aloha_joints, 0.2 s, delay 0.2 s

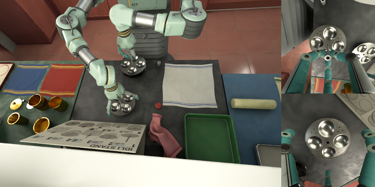R joints 94 15 -107 64 -107 92 -75, 609 -99 54, 0 0 -100, 10 -99 0, 142, tips 0 -95 139, 82 47 139, -82 47 138. L joints 93 6 -84 107 -124 116 103, 385 -52 144, 0 0 -100, 76 65 0, 13, tips 0 14 146, 12 -8 147, -13 -7 146. Torso joints 257. Base. Camera 905 123 751, -43 -14 -89, -9 99 -12
[1.629, 0.107, -1.469, 1.876, -2.168, 2.032, 1.799, 0.09, 0.000, 0.014, 0.146, 0.012, -0.008, 0.147, -0.013, -0.007, 0.146, 1.642, 0.255, -1.869, 1.126, -1.869, 1.614, -1.315, 1.00, 0.000, -0.095, 0.139, 0.082, 0.047, 0.139, -0.082, 0.047, 0.138, 0.257, 0.000, 0.000, 0.000]

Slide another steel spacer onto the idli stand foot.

[1.620, 0.107, -1.475, 1.879, -2.176, 2.026, 1.804, 0.00, 0.000, 0.008, 0.143, 0.004, -0.002, 0.142, -0.007, -0.004, 0.143, 1.642, 0.255, -1.869, 1.125, -1.869, 1.614, -1.316, 1.00, 0.000, -0.095, 0.139, 0.083, 0.047, 0.138, -0.082, 0.047, 0.138, 0.257, 0.000, 0.000, 0.000]
